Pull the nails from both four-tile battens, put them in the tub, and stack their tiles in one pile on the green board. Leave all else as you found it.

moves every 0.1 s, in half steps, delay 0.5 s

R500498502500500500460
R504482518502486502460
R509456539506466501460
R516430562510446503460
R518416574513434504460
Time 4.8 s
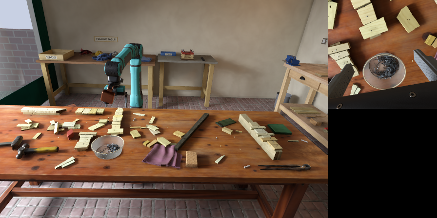C526 R432638537500600500600500498110

R519410580513428506465
R519410580513428508500
R519410580513428508500
R517408578513428510500
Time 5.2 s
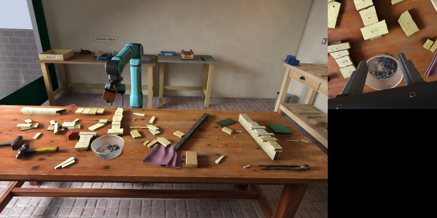C526 R433635540499600502600501507045

R517410578512428511500
R517408578512428513500
R516408576510428513500
R516410576508428513500
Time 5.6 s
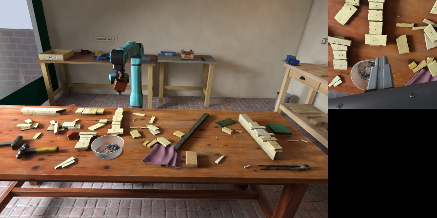C526 R436621551494600507590502544000

R516410575506428513500
R516410575504428514500
R516410575504428516500
R518408572502428516500
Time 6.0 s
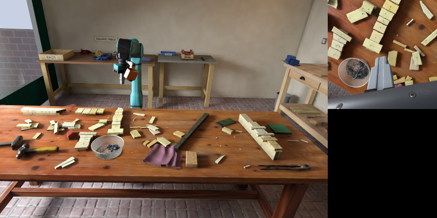C526 R438607563485598509566504575000

R518408572500428516500
R518408570498428514500
R518408570496428515500
R520410570496428515500
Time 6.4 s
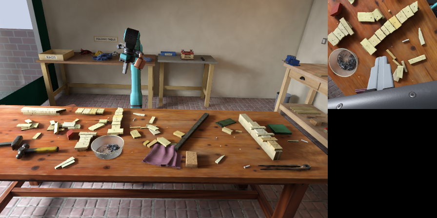C526 R441594574475597504532505595000

R522410570494428513500
R522410570494428513500
R522410570491428511500
R523408569489428512500
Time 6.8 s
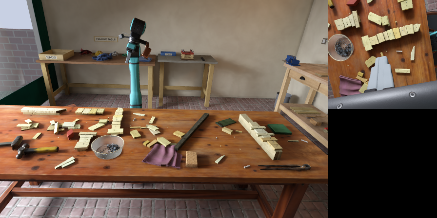C526 R444579585467594492493506600000

R525408569489428510500
R525408569487426510500
R527410569487426508500
R527410569487428506500
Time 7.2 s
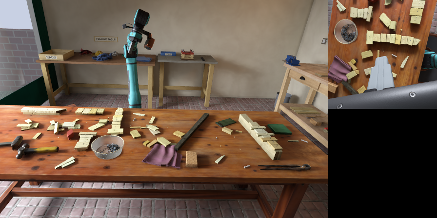C526 R447566596467591476455507589000

R529414567487432506500
R527420563486436504500
R523434551490448501500
R517452536492460501500
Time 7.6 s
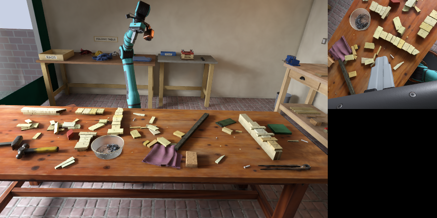C526 R451552606475587459424508564000

R513470522496476501500
hold
hold
hold
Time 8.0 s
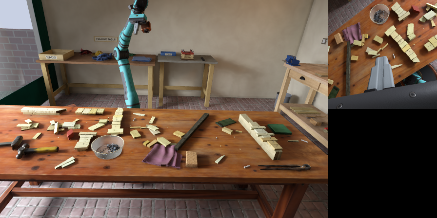C526 R455538617490583446406509532000

hold
hold
hold
R504498501
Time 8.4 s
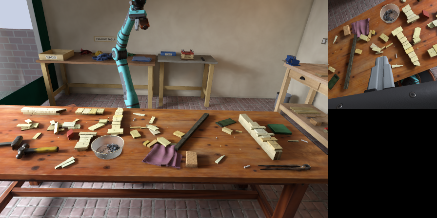C526 R456534620497582443402509518000

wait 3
R504502499502502498517
R512522500511510488500
R522544501521522479518
R533560502530530470500
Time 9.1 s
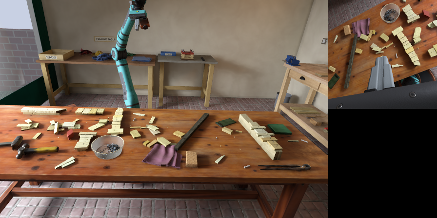C526 R457533621497582443402509518000

R537568503536534465511
R539570503535536459500
R541570503533536457511
R540570501528538456500
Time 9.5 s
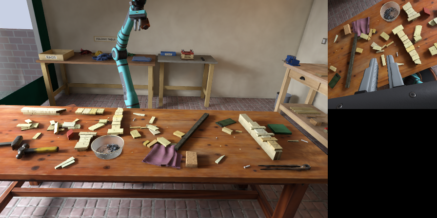C526 R458536621499584446403513523028

R540568499526536454505
R538562499522534457500
R534554497517530459500
R528540498512524468500
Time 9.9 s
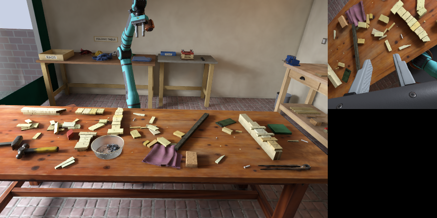C526 R463545621507592460412524541048

R518528498507516477500
R512516500504510487500
R506508499
hold
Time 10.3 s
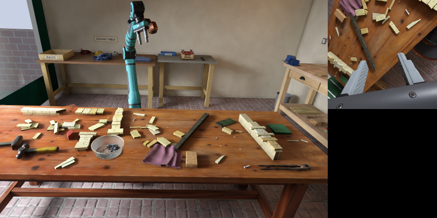C526 R469556621522593470429536560055

hold
hold
hold
hold
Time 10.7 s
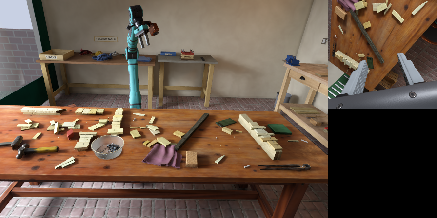C526 R472561621531591472440541568055

R498498500
hold
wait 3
B499503500
B498508500
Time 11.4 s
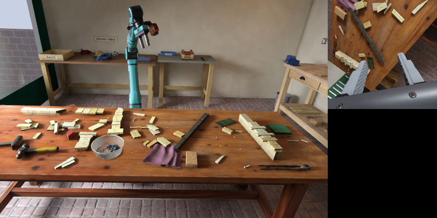C526 R472561621531591472440541569055

B497514500
R504500499 B496520500
B494526500
B492531500
B491536500
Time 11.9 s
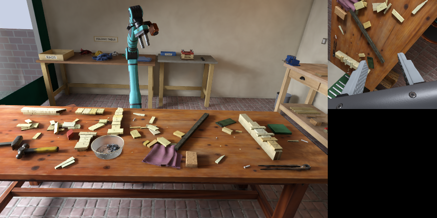C526 R472561621531591472440542569055

B490541501
B489547501
B488552500
B487556500
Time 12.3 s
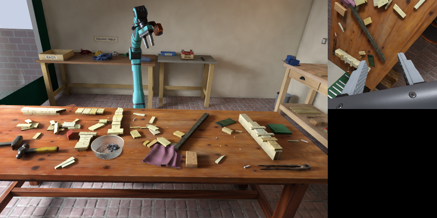C526 R481561622531591472440542569055

B487559500
B486562501
B485566501
B483569501
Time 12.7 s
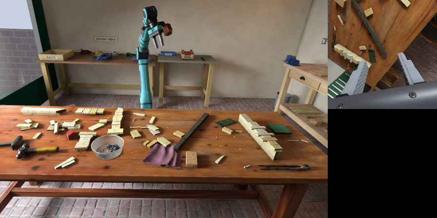C526 R499561627531591472440542568055

B483571500
B483573500
B483574500
B482575501
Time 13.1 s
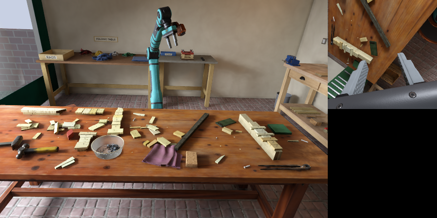C526 R527561632531591472440542568055

B482576501
B482576501
B483576500
B483574500
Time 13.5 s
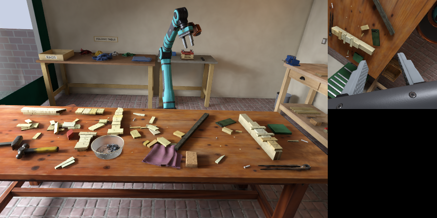C526 R554561638531591472440542568055

B483573500
B483571501
B484569501
B485566501
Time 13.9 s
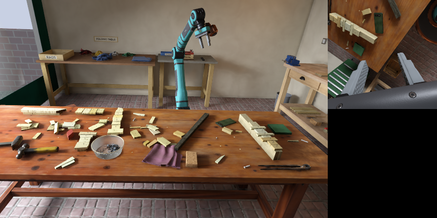C526 R586561645531591472440541568055

B485563500
B486559500
B487555500
B488551501
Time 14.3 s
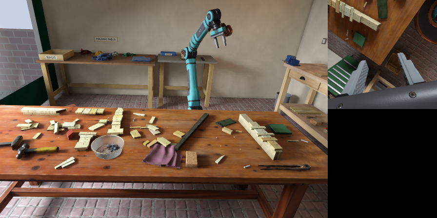C526 R616561652531591472440541568055

B489547500
B490542500
B491537500
B493531501
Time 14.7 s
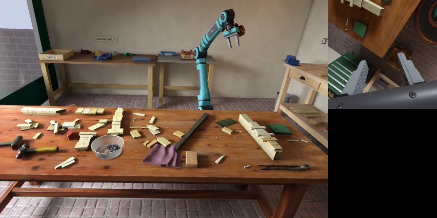C526 R645561658531591472440541568055

B494525500
B496520500
B497514500
B498508500
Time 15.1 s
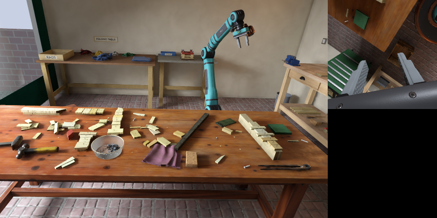C526 R661561662531591472440541568055

hold
hold
hold
hold
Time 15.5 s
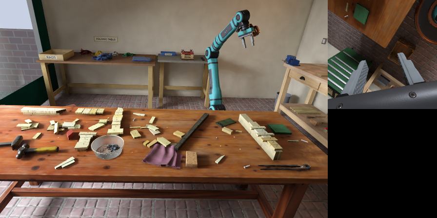C526 R671561664531591472440541568055

hold
R491522447502506502500
R480544394505512505500
R473566346507518507500
